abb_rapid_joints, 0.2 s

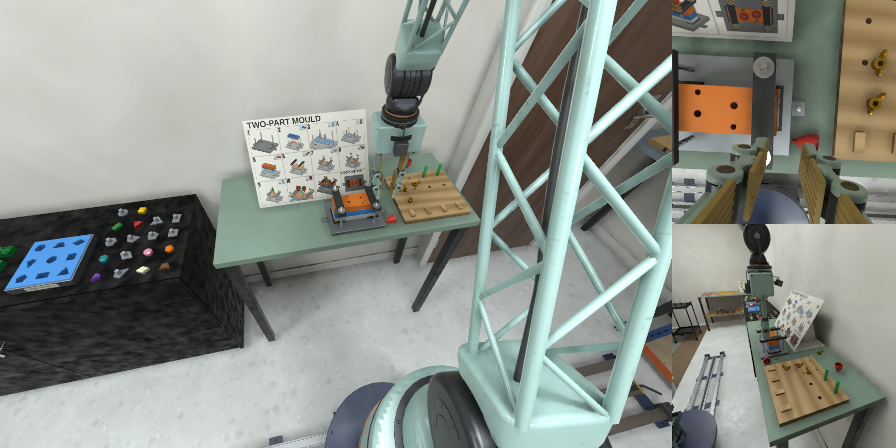R joints 8 29 123 0 28 -3, 640 -81 148, 0 0 -100, -9 -100 0, 34. Torso joints 161. Camera 55 195 726, 63 -13 -76, -20 -98 0
MoveAbsJ [7.6,28.6,122.8,0.1,28.5,-2.5], vmax, fine, tool0;
g_MoveTo 34.2;
Set_torso [160.8];

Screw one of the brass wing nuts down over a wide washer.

MoveAbsJ [11.6,29.8,119.1,0.0,31.0,0.9], vmax, fine, tool0;
